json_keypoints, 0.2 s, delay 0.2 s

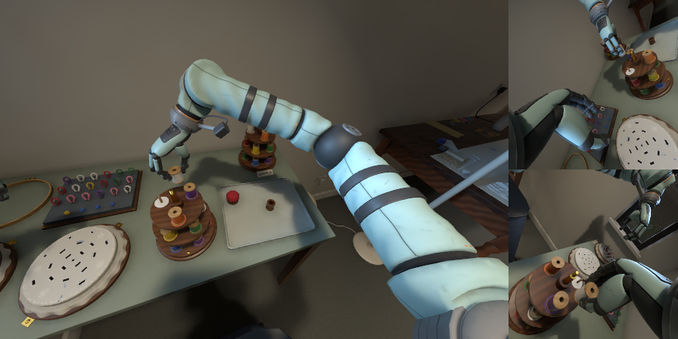R 525 31 218, -1 0 -100, -22 98 0, 20, tips 12 23 104, 21 56 106, 6 56 105. L 466 295 272, 0 -1 -100, -82 57 0, 39, tips 12 -13 104, 20 -65 105, 5 -65 105. Base. Head -20 31. Camera 212 -29 520, 64 -29 -71, -33 -94 9
{"right": {"points": [526.1, 31.0, 338.4, 529.3, 11.1, 218.4, 520.6, 50.1, 218.4], "thumb": [12.4, 23.3, 104.2], "index": [20.7, 55.8, 105.5], "middle": [5.6, 55.8, 105.0]}, "left": {"points": [466.2, 296.2, 391.5, 441.8, 312.1, 271.4, 490.2, 278.6, 271.6], "thumb": [12.4, -13.5, 104.2], "index": [20.1, -65.0, 105.4], "middle": [5.4, -64.9, 105.2]}, "base": [0.0, 0.0, 0.000], "head": [-0.346, 0.546]}

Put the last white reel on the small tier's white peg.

{"right": {"points": [507.3, 82.0, 319.2, 510.1, 70.1, 199.2, 503.6, 94.3, 199.2], "thumb": [15.4, 39.3, 99.2], "index": [19.2, 47.3, 103.3], "middle": [5.3, 48.1, 102.2]}, "left": {"points": [466.1, 296.2, 391.6, 441.6, 312.2, 271.5, 490.4, 278.3, 271.7], "thumb": [12.5, -13.5, 104.2], "index": [20.1, -65.6, 105.4], "middle": [5.4, -64.6, 105.1]}, "base": [0.0, -0.1, 0.000]}
